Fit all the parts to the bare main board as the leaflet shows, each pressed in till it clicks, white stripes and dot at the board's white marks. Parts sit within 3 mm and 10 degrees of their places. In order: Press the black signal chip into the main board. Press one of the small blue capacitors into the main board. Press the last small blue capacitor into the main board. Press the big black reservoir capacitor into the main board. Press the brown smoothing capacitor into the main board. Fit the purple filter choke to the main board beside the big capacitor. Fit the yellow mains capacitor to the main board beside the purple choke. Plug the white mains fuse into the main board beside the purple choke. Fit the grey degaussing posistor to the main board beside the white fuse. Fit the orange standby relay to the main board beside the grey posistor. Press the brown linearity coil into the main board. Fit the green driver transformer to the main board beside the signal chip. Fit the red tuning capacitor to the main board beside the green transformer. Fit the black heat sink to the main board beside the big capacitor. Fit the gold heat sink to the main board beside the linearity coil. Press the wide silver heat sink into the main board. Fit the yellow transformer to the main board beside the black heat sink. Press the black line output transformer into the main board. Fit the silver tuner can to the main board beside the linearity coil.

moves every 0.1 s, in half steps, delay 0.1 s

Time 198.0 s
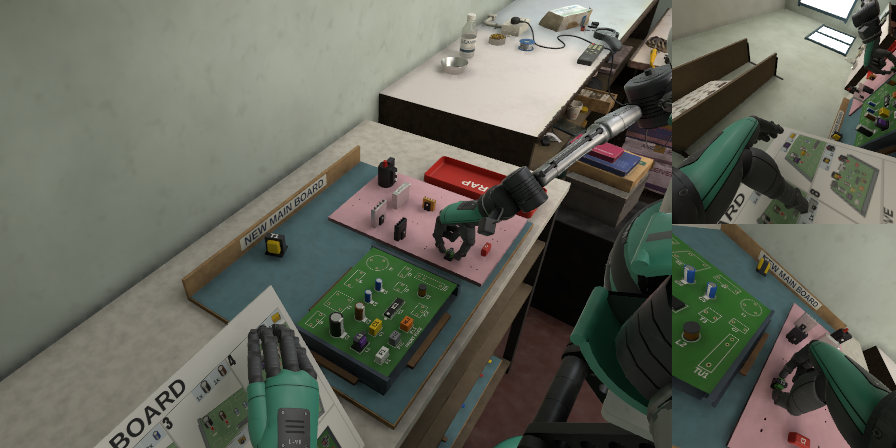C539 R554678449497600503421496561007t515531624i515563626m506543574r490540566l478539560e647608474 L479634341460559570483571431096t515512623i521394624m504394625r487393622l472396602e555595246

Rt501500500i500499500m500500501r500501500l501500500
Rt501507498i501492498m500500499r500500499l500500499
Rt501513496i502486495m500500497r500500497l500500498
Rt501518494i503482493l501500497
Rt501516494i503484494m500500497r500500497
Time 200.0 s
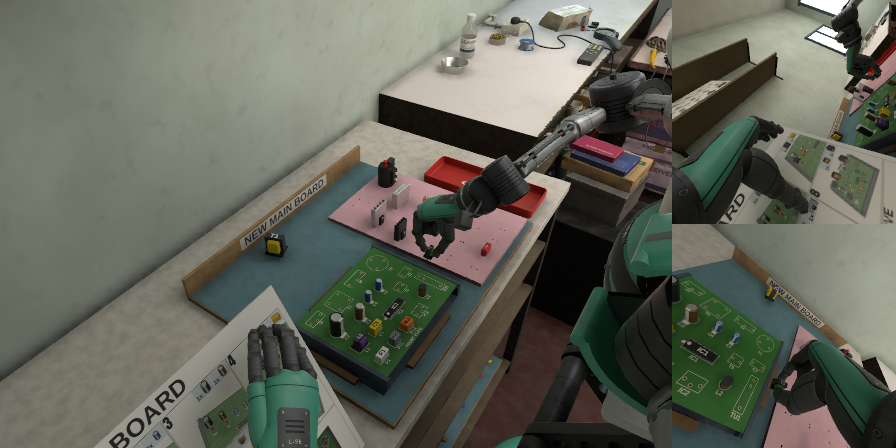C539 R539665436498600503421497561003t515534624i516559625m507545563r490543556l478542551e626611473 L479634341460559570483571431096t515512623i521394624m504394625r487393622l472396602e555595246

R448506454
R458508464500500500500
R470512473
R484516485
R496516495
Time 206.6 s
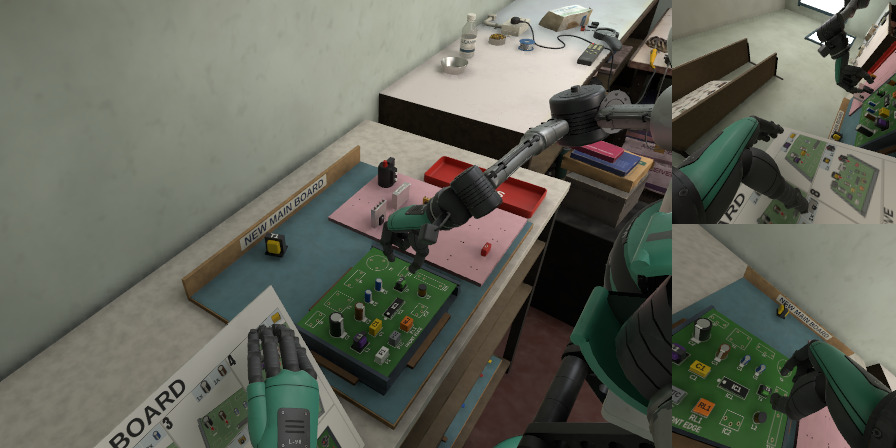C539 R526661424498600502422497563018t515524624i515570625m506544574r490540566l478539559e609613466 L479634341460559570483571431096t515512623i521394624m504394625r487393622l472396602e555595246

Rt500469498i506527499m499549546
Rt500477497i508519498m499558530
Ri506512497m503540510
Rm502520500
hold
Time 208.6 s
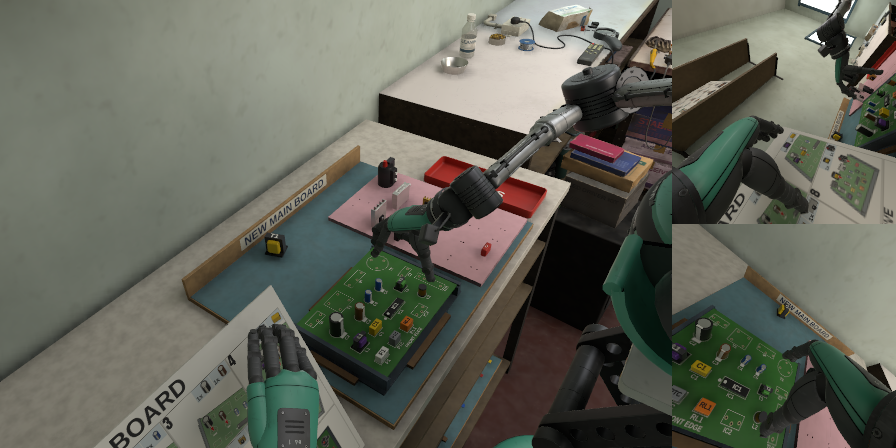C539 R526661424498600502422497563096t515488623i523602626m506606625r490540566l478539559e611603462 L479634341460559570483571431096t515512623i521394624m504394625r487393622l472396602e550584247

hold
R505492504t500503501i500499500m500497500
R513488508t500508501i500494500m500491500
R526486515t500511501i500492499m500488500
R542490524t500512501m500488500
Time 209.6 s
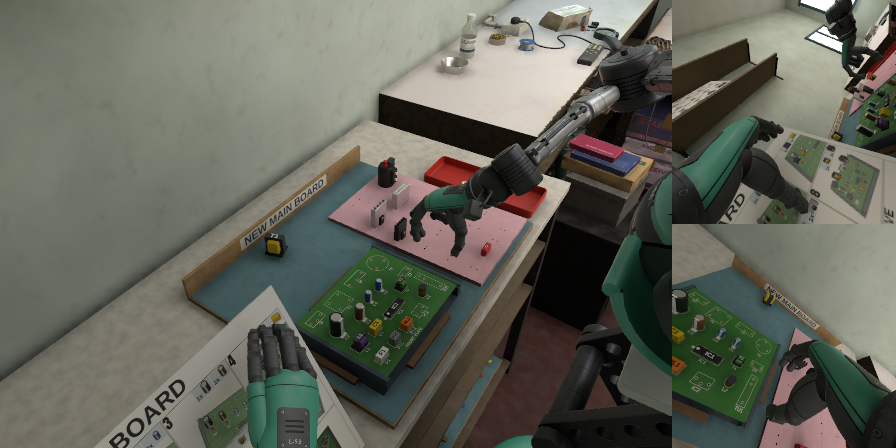C539 R545658435497600503422496562056t515510625i524581625m506581625r490540566l478539559e630598471 L479634341461559570483571431096t515512623i521394624m504394625r487393622l472396602e550584247

R592506554500498500500t500509500i500489500m500490500
R587516550t500509500i500495500m500495500
R578524545t500502500i500498500
R563534535499498498500t501515496i499492498m500491497r500501498l501500499
R547542527t500503500i500498500m500499500r500501500l501500500
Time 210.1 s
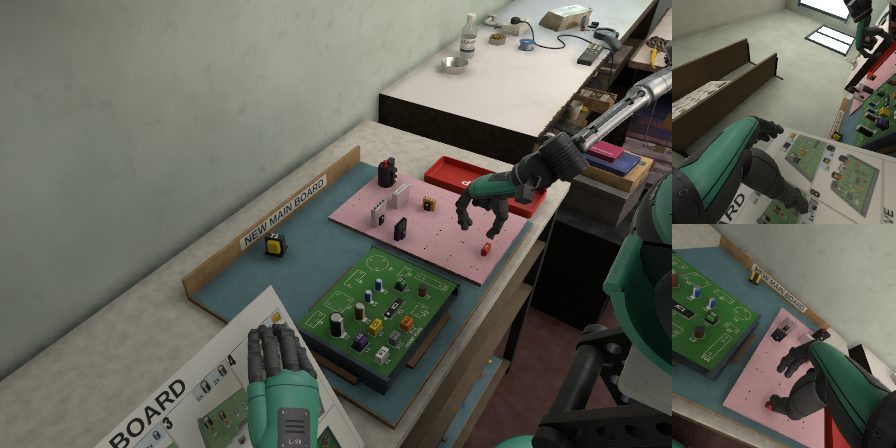C539 R567661448497600502421496561034t515522625i524570625m506571625r490540566l478539559e658589472 L479634341460559570483571431096t515512623i521394624m504394625r487393622l472396602e550584247

R531544519t501512497i499495499m500495498r500500499l500500499
R518542511t499496501i500503501m500504501r500500501l500500501
R506532505m500502501
R501522502
R500512500t500497501
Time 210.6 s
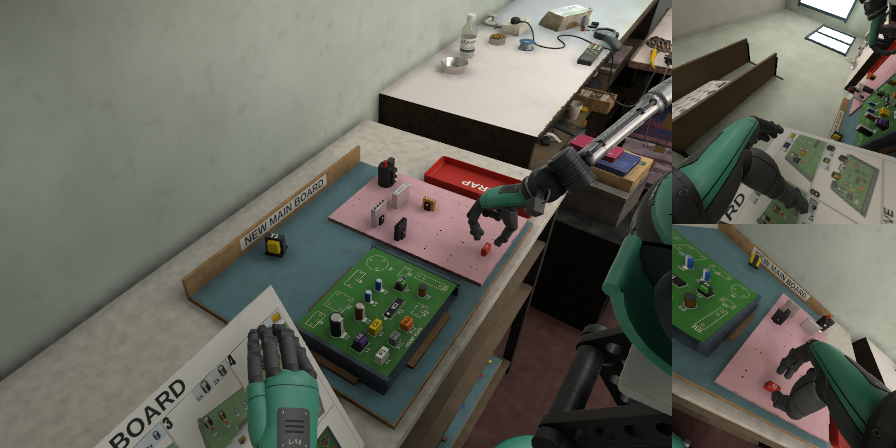C539 R573671452497600502420497560027t515527624i523568625m506569625r490540566l479539560e664588471 L479634341460559570483571431096t515512623i521394624m504394625r487393622l472396602e550584247

R500504500
hold
R499498498500498500500
hold
hold
hold
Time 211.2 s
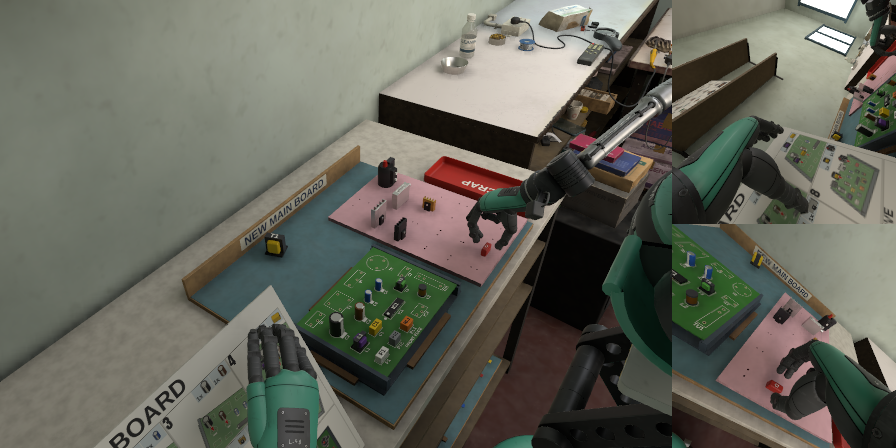C539 R573672451497600502420497560029t515525624i523568625m506569625r490540566l479539560e664589471 L479634341460559570483571431096t515512623i521394624m504394625r487393622l472396602e550584247

R501512502503500500500t500503500i500499500m500499500
R502524503503498500500t501510498i500496499m500496499r500500499l500500498
R503526500503498500500t500503500i500499500m500498500r500499500l500500499
R500520500t501509498i500496499m500495499r500500498l500500498
R500512500t499496501i500501501m500500501r500500501l500500501e492500503
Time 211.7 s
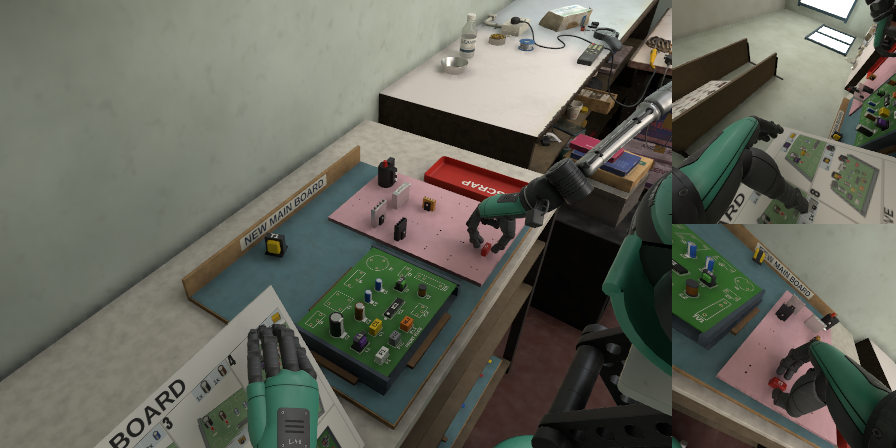C539 R573676452497600504419495559021t515530624i523566625m506566625r490540565l479539559e663591470 L479634341460559570483571431096t515512623i521394624m504394625r487393622l472396602e550584247

Rm500501500
Rt499494501
hold
Rt500503500i500496500m500497500
Rt500505500i500494500m500496500
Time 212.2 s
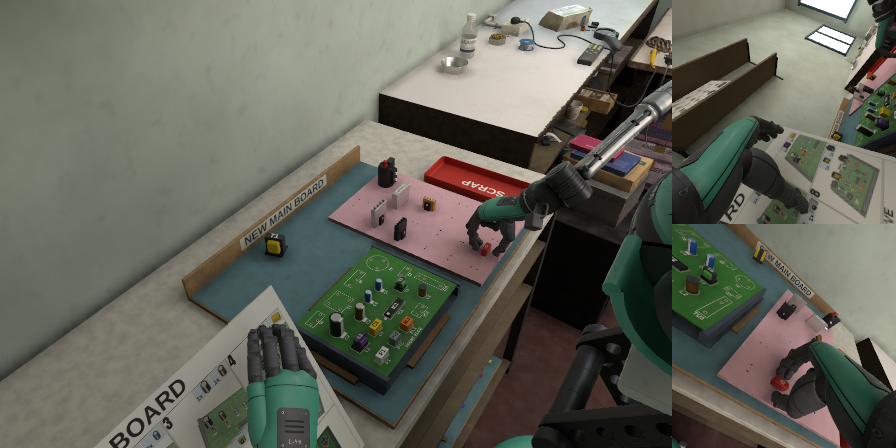C539 R573678452497600504419495559025t515527624i523567626m506567625r490540566l478539560e662591471 L479634341460559570483571431096t515512623i521394624m504394625r487393622l472396602e550584247

Rt500505500i500494499m500496500
Rt500504500i500495499m500495500
Rt500504500i500497500m500496500
Rt500502499i500499500m500499500
Rt501511497i499494499m500496498r500500498l501500498
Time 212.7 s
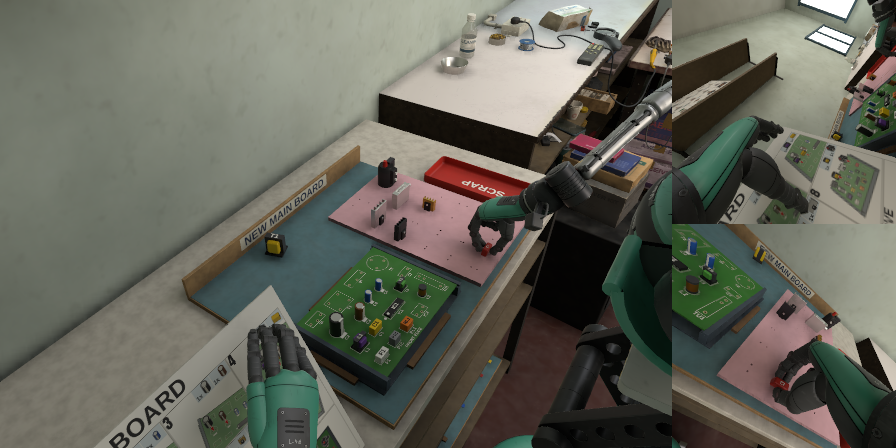C539 R573678452497600504419495559011t515534624i523560625m506560625r490540566l478539560e662591471 L479634341460559570483571431096t515512623i521394624m504394625r487393622l472396602e550584247

Rt502520493i499490496m500491496r500500497
Rt503523491i498487495m500489495l501500497
Rr500500497l501500497
Rt502519492i498489496m499491496r500500497
Rt502517494i498490497r500500497l500500498
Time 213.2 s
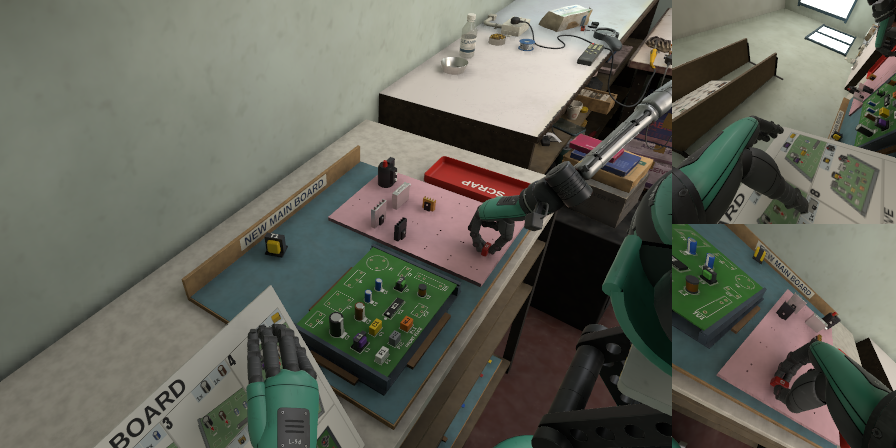C539 R573678452497600504419495559007t515537623i524558625m507559624r490540562l479539556e662591471 L479634341460559570483571431096t515512623i521394624m504394625r487393622l472396602e550584247

Rt502515494i498491497m499492497r500500497l500500498
R500498500t502517493i498490496l500500498
R500492500t503523490i498486495m499489495r500501497l500501498
R499482498t503524490l500501498
R496470498t503525489i498486494m499488494
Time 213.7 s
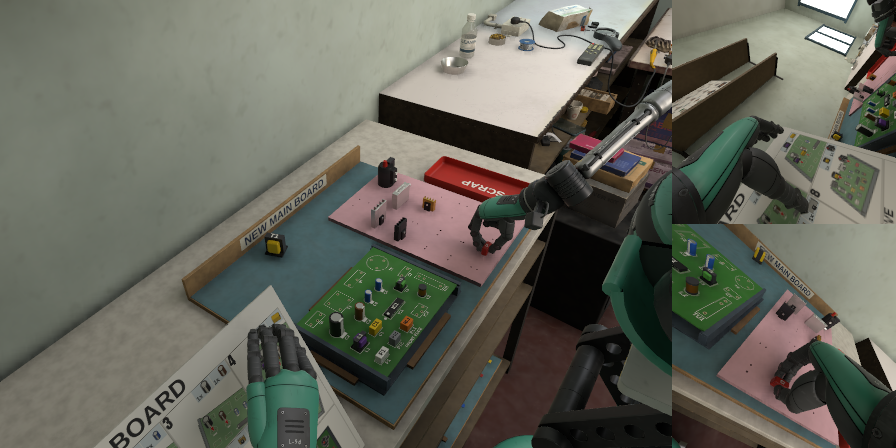C539 R573677452497600504419495559007t515537623i524558625m506559625r491540558l479540553e662590471 L479634341460559570483571431096t515512623i521394624m504394625r487393622l472396602e550584247

R491462494i497486494r499501498l500501499
R476460491500502500500l500501499
R458460484r499501499
R438468474500502500500
R423476470500504500500r500502499
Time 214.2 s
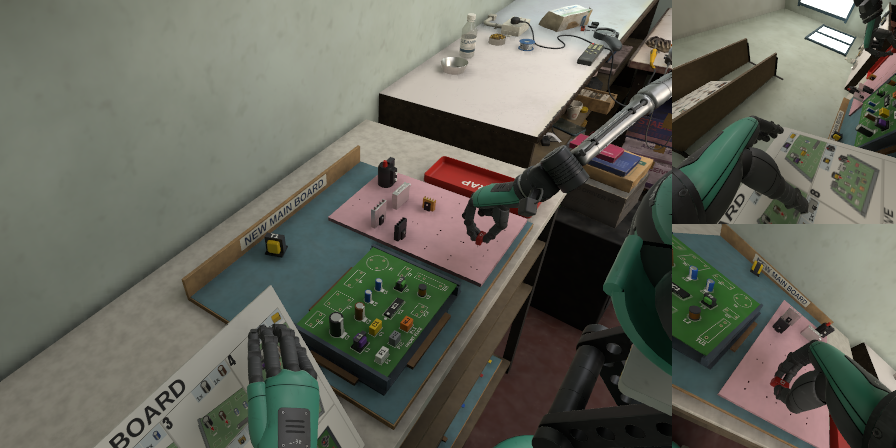C539 R567667449497600504420495560006t515537623i523558625m506559624r490542556l478541551e660590472 L479634341460559570483571431096t515512623i521394624m504394625r487393622l472396602e550584247

R412488465e402534502
R407494462501504502500
R407498462501504502500
R414500464
R425502469500502503500
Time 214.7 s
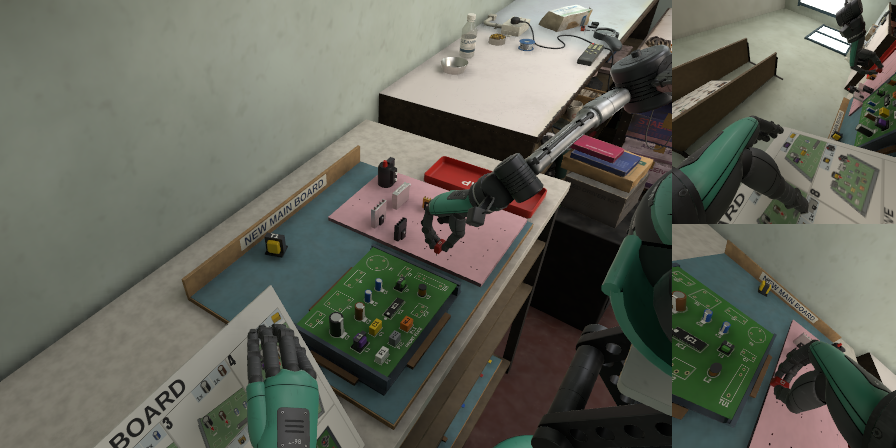C539 R544665440497600504422495563006t515537623i523558625m506559624r490543556l478541551e636598471 L479634341460559570483571431096t515512623i521394624m504394625r487393622l472396602e550584247

R435504473500504503500e433516480
R449508478
R460510482
R476514491
R490514497
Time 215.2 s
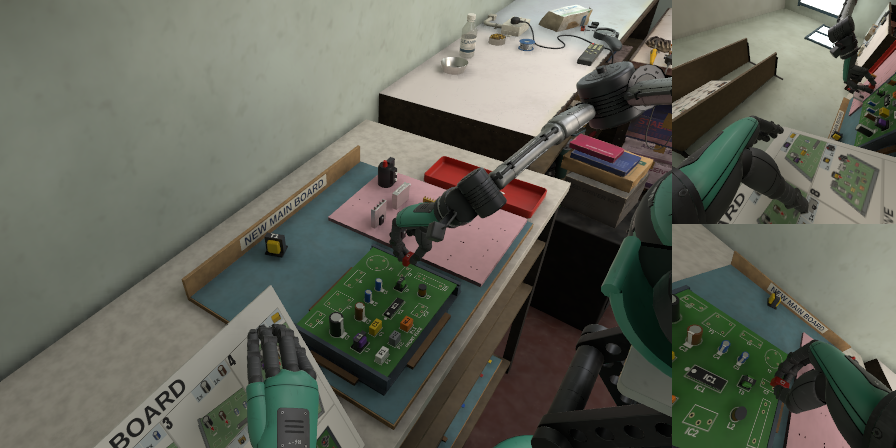C539 R530667434496600504423494564006t515537623i523558625m506559624r490543556l478541551e620603466 L479634341460559570483571431096t515512623i521394624m504394625r487393622l472396602e550584247

R500510500
hold
hold
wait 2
R500504500
R501508502500498503500
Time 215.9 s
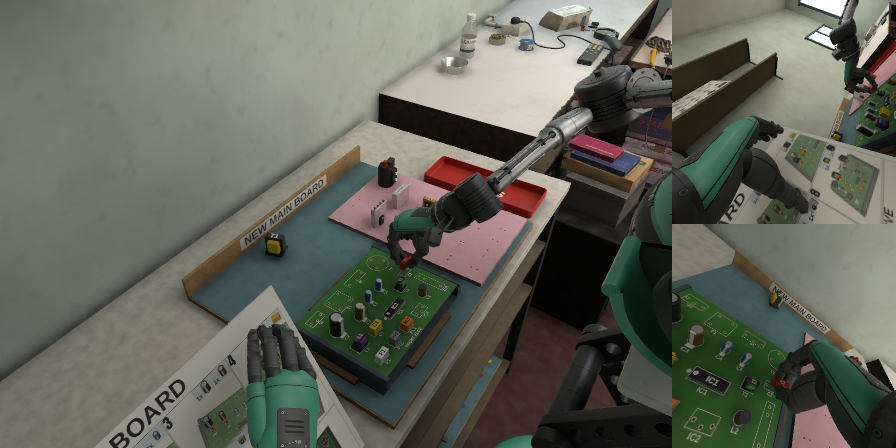C539 R529669434496600504423494564006t515537623i523558625m506559624r490543556l478541551e619604465 L479634341460559570483571431096t515512623i521394624m504394625r487393622l472396602e550584247

R503508500498496504500
R501508502500494503500
R500506500500496503500
R500506500
R500504500
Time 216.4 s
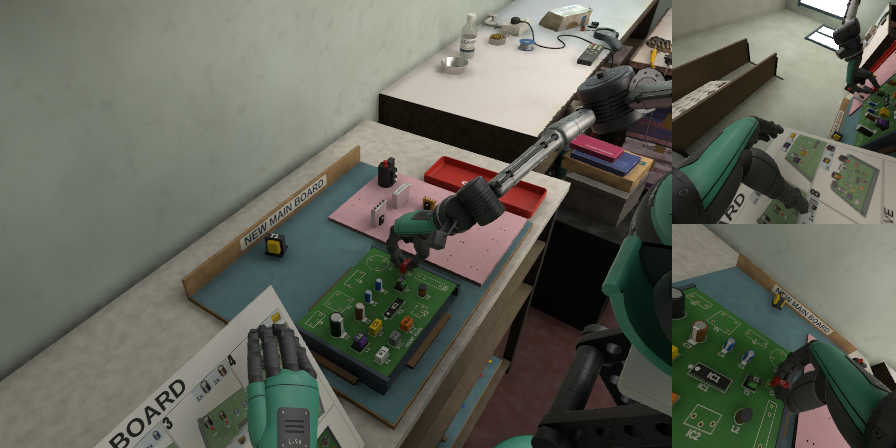C539 R529671434493600503421493561006t515537623i523558625m506558624r490543556l478541551e620605465 L479634341460559570483571431096t515512623i521394624m504394625r487393622l472396602e550584247

R500506500
hold
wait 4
R501508502t504527487i498484493m499487494l500501500
R501514502t504528487
R501518502i497484493
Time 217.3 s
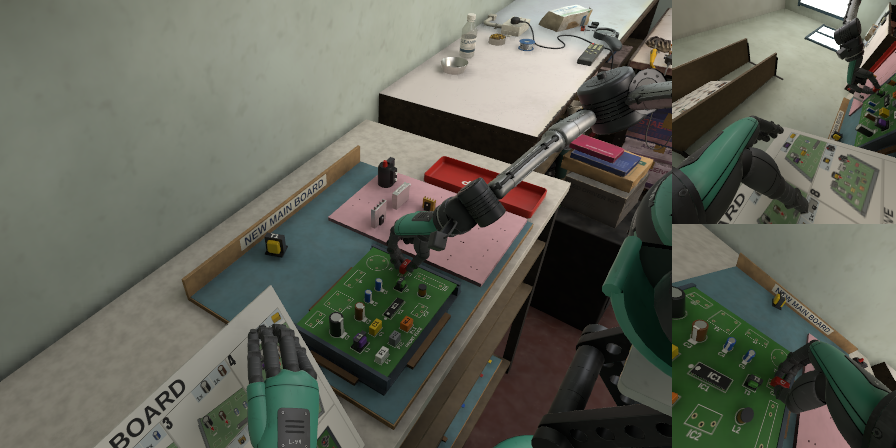C539 R529672434493600503422492561006t515537623i524558625m506558624r490543556l478541551e620605465 L479634341460559570483571431096t515512623i521394624m504394625r487393622l472396602e550584247

R500522500
R501524502
R501522502
R501524502
hold
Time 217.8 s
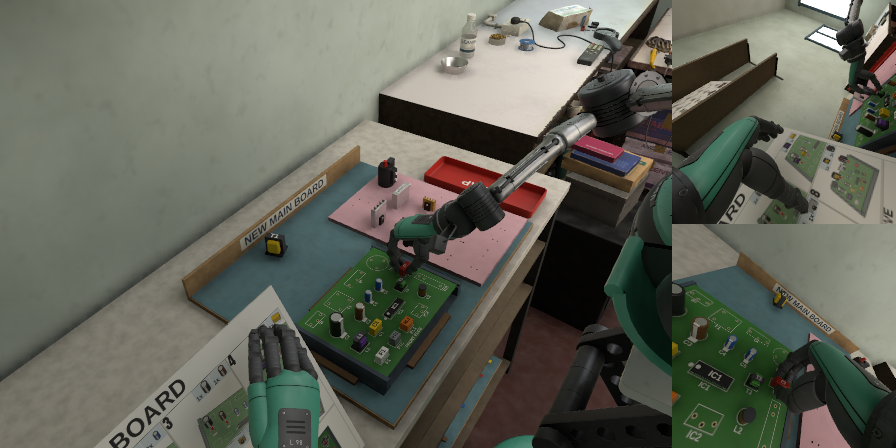C539 R529673434492600503422492561006t515537623i523557625m505558624r490543556l478542551e621606464 L480634341460559570483571431096t515512623i521394624m504394625r487393622l472396602e550584247

hold
hold
R501514502
R501506502
R501502502
R501498502e497492502
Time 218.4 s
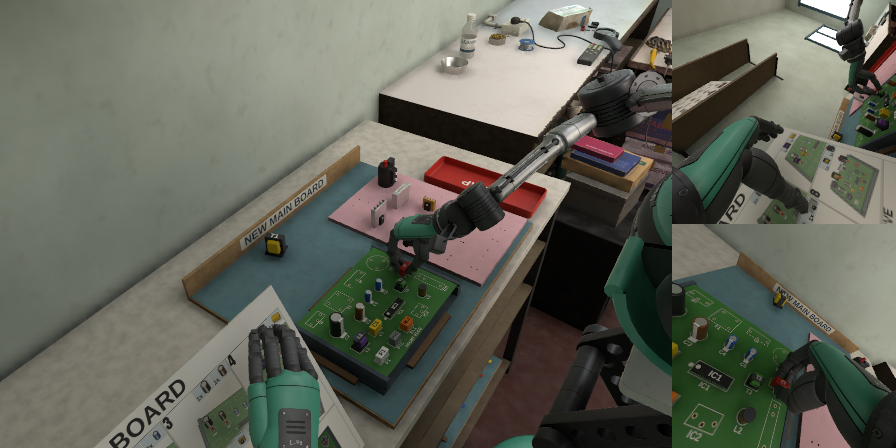C539 R529673434493600503421492561006t515537623i523557625m505558624r490543556l478542551e621606464 L480634341460559570483571431096t515512623i521394624m504394625r487393622l472396602e550584247

hold
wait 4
Rt502515495i499492498m500493497
Rt500501500i500499500m500499500
R501502502t500499500i500501500m500501500
R500504500t500499500i500502500m500502500
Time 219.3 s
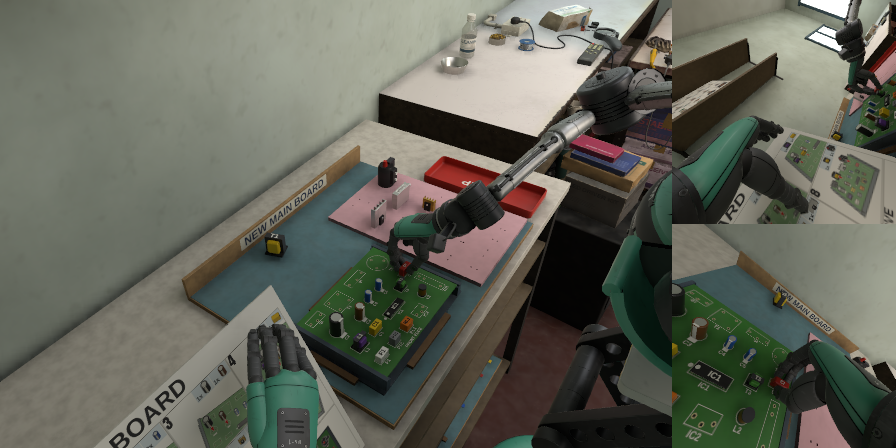C539 R529673434493600503422492562008t515535624i524558626m505559625r490543556l478542551e620605465 L479634341460559570483571431096t515512623i521394624m504394625r487393622l472396602e550584247

Rt500499499i500502499m500502499
R500500500t500498500i500503500m500503500
Rt500492500i500507500m500507500r500498504l501498502
R500494500m501506501l500499503
R500488500r500498507l501498505
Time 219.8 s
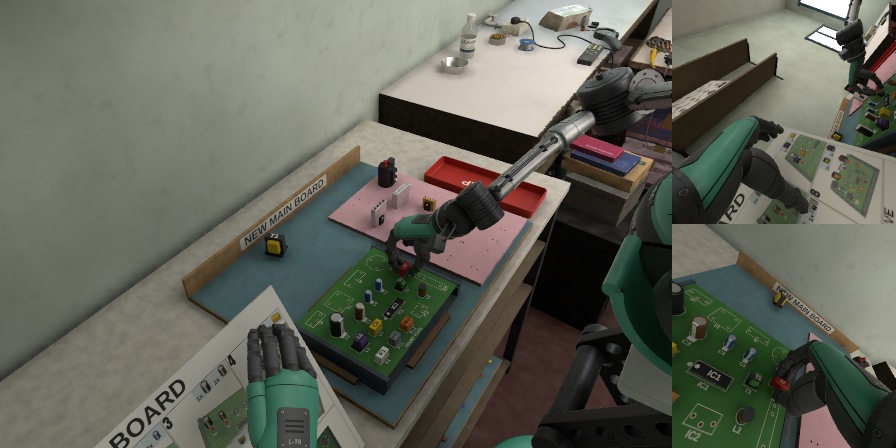C539 R529673434493600503422493562019t515530624i524564625m505565625r490542557l478541552e620605465 L479634341460559570483571431096t515512623i521394624m504394625r487393622l472396602e550584247

R500478500r500500504l500499503
R500464500t500499501r500500504l501498504
R500454500r500500502
R500452500r500500502l501499503
R500456500r500500502
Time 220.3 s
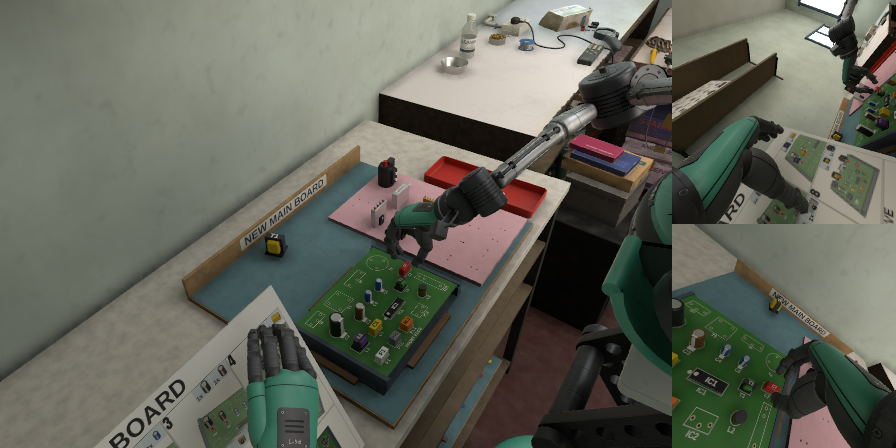C539 R529665434493600503422492562026t515526625i524567625m506567625r490541564l479539558e621603466 L479634341460559570483571431096t515512623i521394624m504394625r487393622l472396602e550584247

R500472500
Rr500499501
Rr500499501
hold
Ri500501500
Rt500496500i499506501m500497498
Rt500485502i497519503m499484486
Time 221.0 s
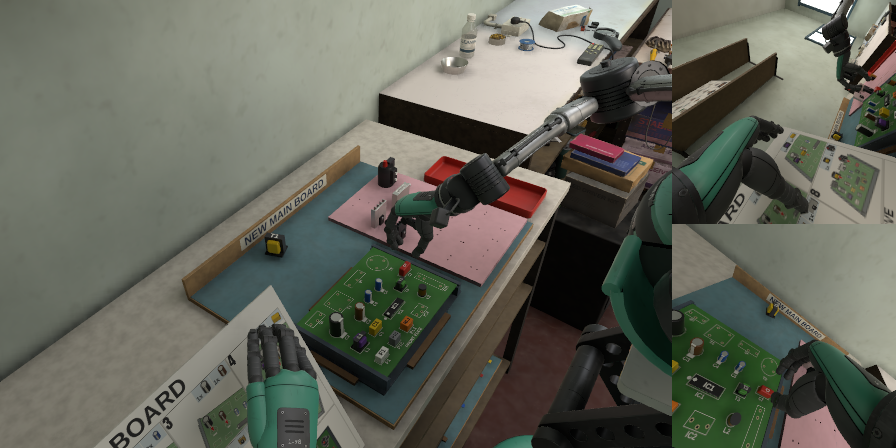C539 R529660434493600503422493562026t515526625i524567625m506567625r490540566l479538559e621601467 L479634341460559570483571431096t515512623i521394624m504394625r487393622l472396602e550584247

Rt500472501i495529501m499478469
Rt500468498i495531497m500481458
Rt500475496i494521495m501492465
Rm501498482
Rm501499494
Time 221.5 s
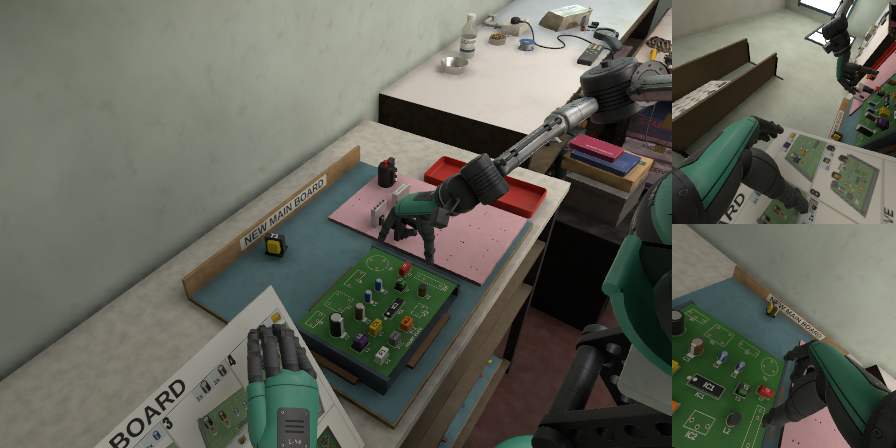C539 R529660434493600503422493562064t515493624i518602625m505543583r490540566l479538559e621601467 L479634341460559570483571431096t515512623i521394624m504394625r487393622l472396602e550584247

Rm500500496
hold
Rm500501498 L500498500
R500498500
Re496500505 Le504508499
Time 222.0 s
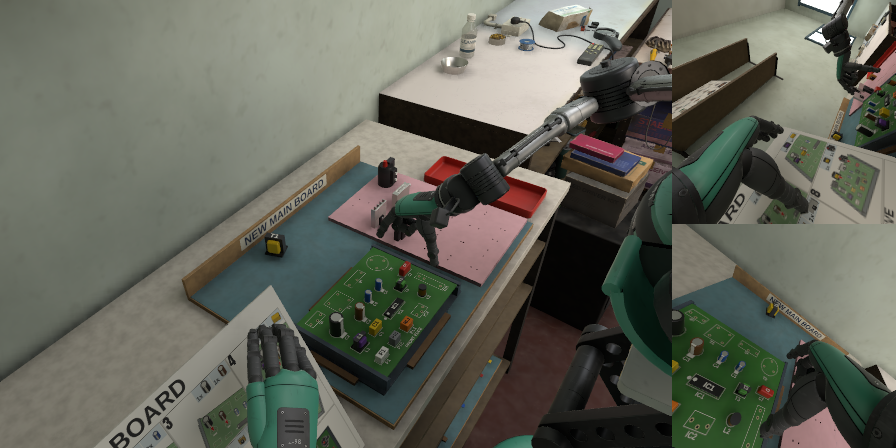C539 R529660434493600503422493562072t515487623i515606623m506544574r490540566l479538559e621601467 L479634341460559570483571431096t515512623i521394624m504394625r487393622l472396602e550584247

Re495504506 Le506512498
R501500502e498512507 Le508516497
Re498516507 L500496500e510518497
Re496520508 Le510520497
Re494522509 Le510524497
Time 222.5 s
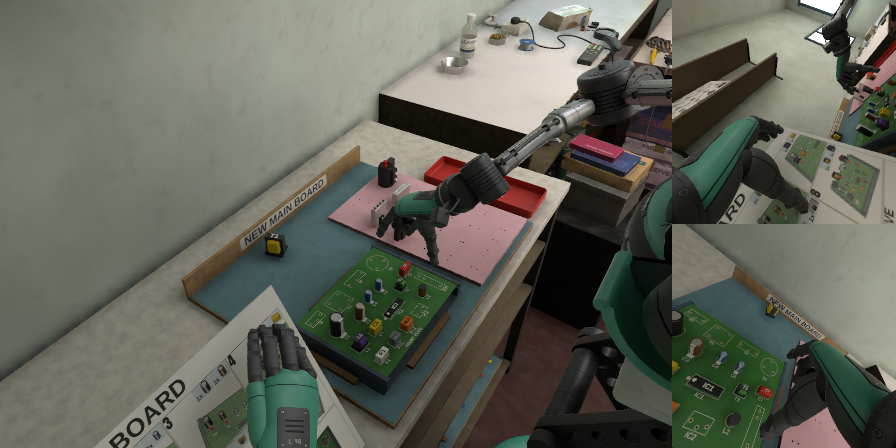C539 R529660434493600503422493562072t515487623i515606623m506544574r490540566l479538559e620603468 L479634341460559570483571431096t515512623i521394624m504394625r487393622l472396602e552587246

R500496500e494524509 Le512526499
Re493528510 Le513528498
Re491532512 Le513530498
Re490534513 Le513532501
Re490534513 L501496502e513532501
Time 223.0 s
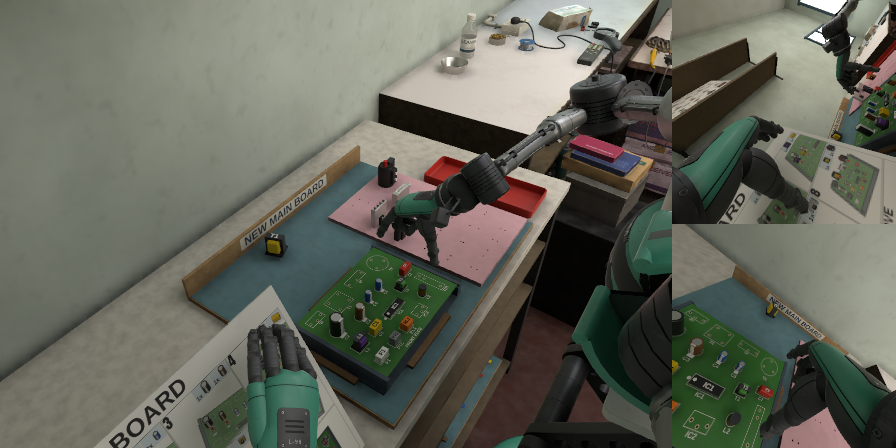C539 R529660434493600503422493562072t515487623i515606623m506544574r490540566l479538559e619610471 L479634341460559570483570431096t515512623i521394624m504394625r487393622l472396602e555594246

Re487532512 Le513532501
Re487534512 L502498499e514532502
R500498500e486536511 Le512532503
Re484534512 Le511532504
Re482534513 Le511532504
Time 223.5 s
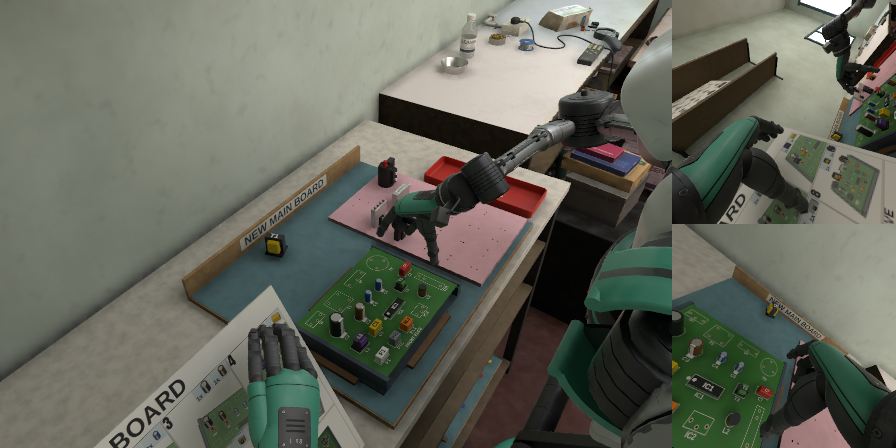C539 R529660434493600503422493562072t515487623i515606623m506544574r490540566l479538559e616619474 L479634341460559570483570431096t515512623i521394624m504394625r487393622l472396602e558602246

Re481536511 Le510534507
Re481536511 L500500500e510534507
R500500500e478536511 Le510534507
Re478534511 Le509532508
Re480530510 Le508528507
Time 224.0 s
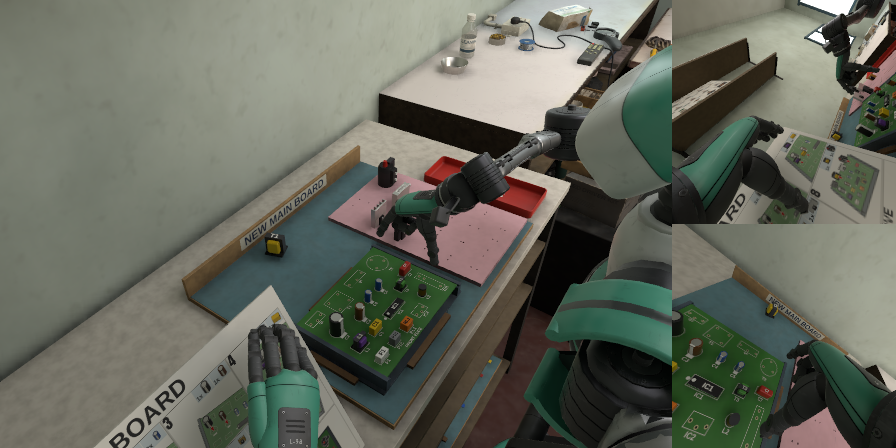C539 R529660434493600503422493562072t515487623i515606623m506544574r490540566l479538559e611628478 L479634341460559570483570431096t515512623i521394624m504394625r487393622l472396602e561610248

Re483524507 L500500500e505524506
R501500502e486522505 Le504520505
R501502502e488518504 Le504518505
Re490514503 L500502500
hold
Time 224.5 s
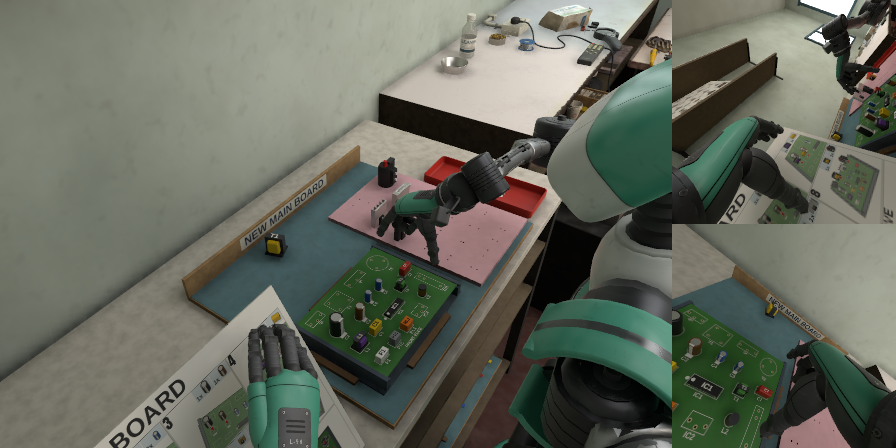C539 R529660434493600503421493561072t515487623i515606623m506544574r490540566l479538559e607635480 L479634341460559570483570431096t515512623i521394624m504394625r487393622l472396602e563616249

hold
hold
hold
hold
hold
hold
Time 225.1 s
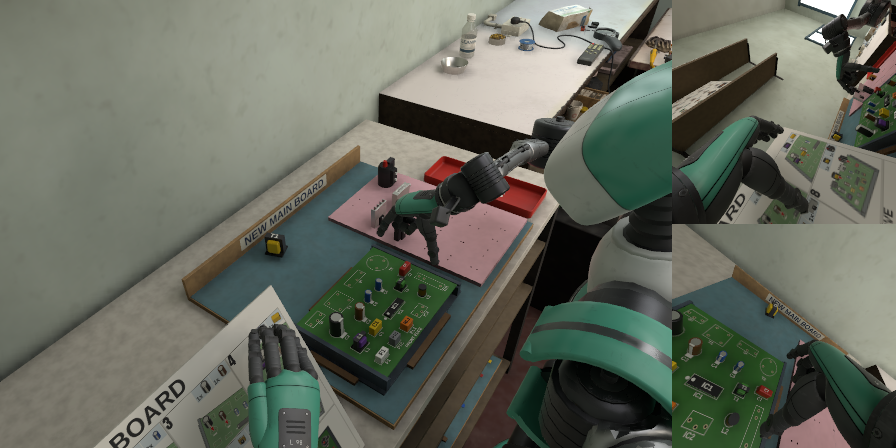C539 R529660434493600503422493562072t515487623i515606623m506544574r490540566l479538559e607636480 L479634341460559570483571431096t515512623i521394624m504394625r487393622l472396602e563617249

hold
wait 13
R501494504500490500500t500511502i499488502
R501486512500480500500t500517502i499482502
R502486523502470499500i500483501
R501490529500464500500t500511500i500488500
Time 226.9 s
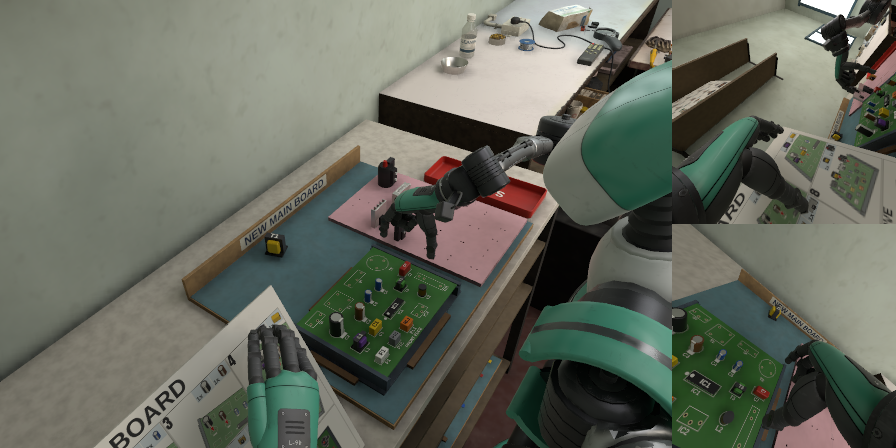C539 R529659435493600503418493556059t515496624i515596625m506544574r490540566l479538559e609635481 L479634341460559570483571431096t515512623i521394624m504394625r487393622l472396602e563617249

R501494534500460500500t500510500i500490500
R501496534500460500500t500505499i500494500
R501498534499460498500t500504500i500495500
R501498534500460500500t500503500i500498500
R501498534500460500500t500501500
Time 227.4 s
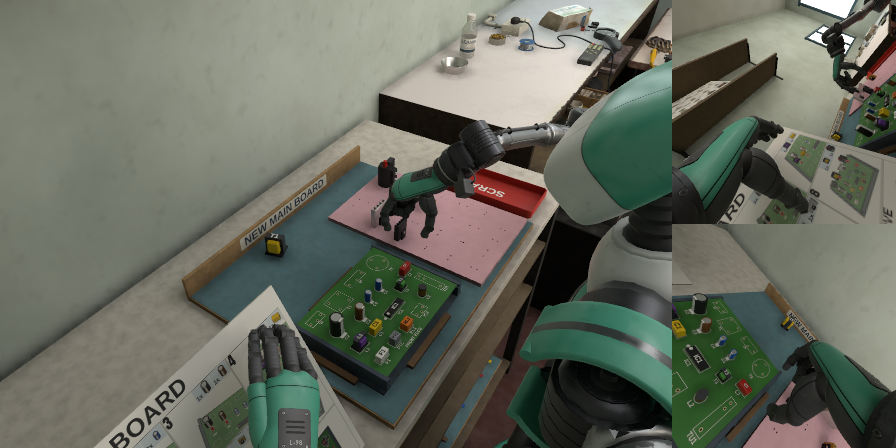C539 R529657444494600500402494521037t515510624i515580625m506544574r490540566l479538559e624633484 L479634341460559570483571431096t515512623i521394624m504394625r487393622l472396602e563617249

R502500533500460500500t501508499i501491499m500500499r500500499l500501499
R501500534500460500500t500501500i501500500m500499500r500501500l500501501
R501500534500460500500t500505500i500496500m500500499r500500499l500501500
R501502534500460500500t500499500i500505500m500500501r500500501l500500501
R502504533502460499500
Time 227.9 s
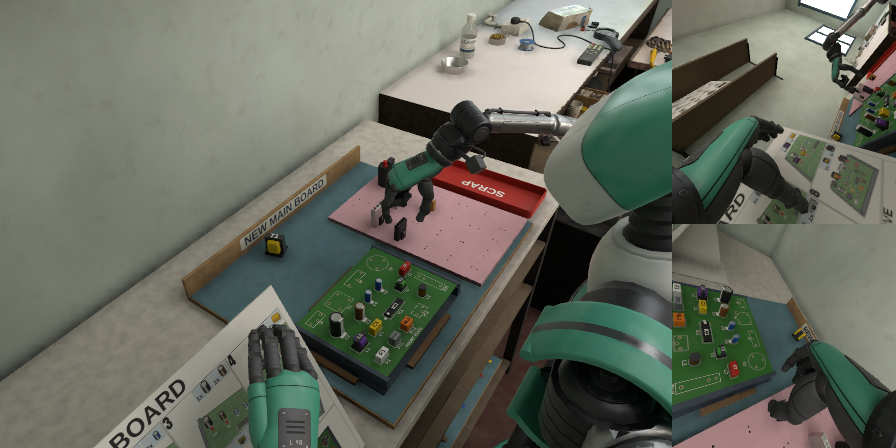C539 R530657452495600499401495489030t515514624i516577625m506543574r490541566l479539559e633632484 L479634341460559570483571431096t515512623i521394624m504394625r487393622l472396602e563617249

R502506533502460499500
R499506533500460500500
R499508533500460500500
R501512532502460499500
R500518527502460499500
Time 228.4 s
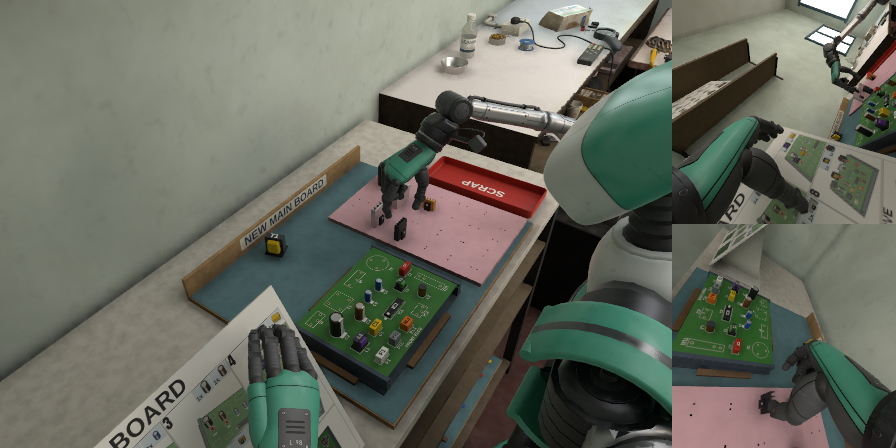C539 R530659461496600497413495451032t515514624i515580625m506544575r490540566l479539560e632633484 L479634341460559570483571431096t515512623i521394624m504394625r487393622l472396602e563617249

R501522524502460499500
R501526519502460499500
R501528514502460499500
R500526507502470499500e477506499
R501522502500480500500e487502499
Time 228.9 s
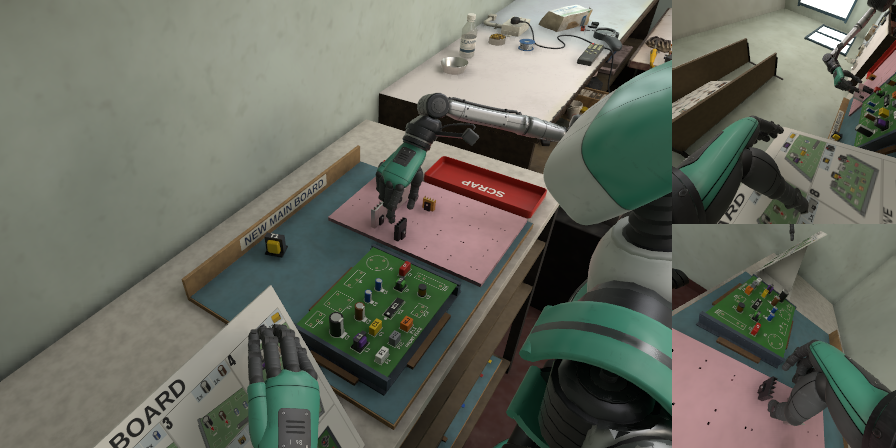C539 R530665466498600497435496424032t515514624i515580625m506544575r490540566l479539560e625637483 L479634341460559570483571431096t515512623i521394624m504394625r487393622l472396602e563617250

R501512502
R500504500500496500500
hold
hold
hold
R500506497501500502500t500502500i500499500
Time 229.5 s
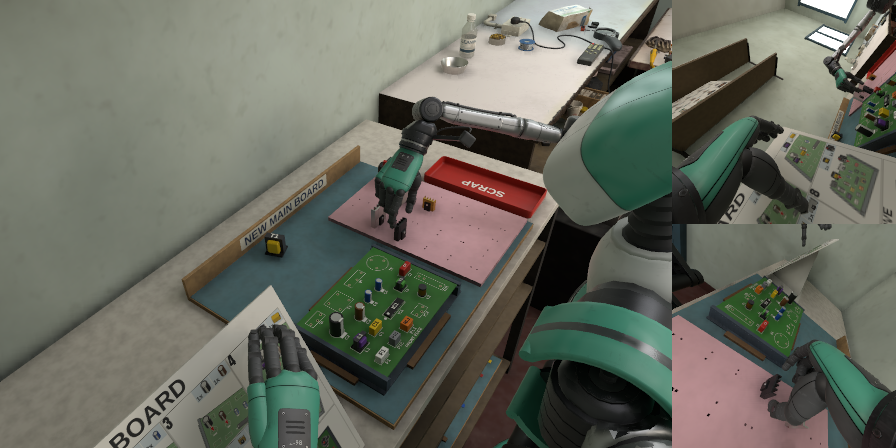C539 R530668467498600497440497420032t515514624i515580625m506544575r490540566l479539560e623637483 L479634341460559570483571431096t515512623i521394624m504394625r487393622l472396602e563617250

R501516494t500508500i500493500m500500498r500500499l500500499
R502524496t500502500i499499500m500500499l501500500
R502524499t500506500i500495500
R500520500t500497500i500502500m500500501
R500512500
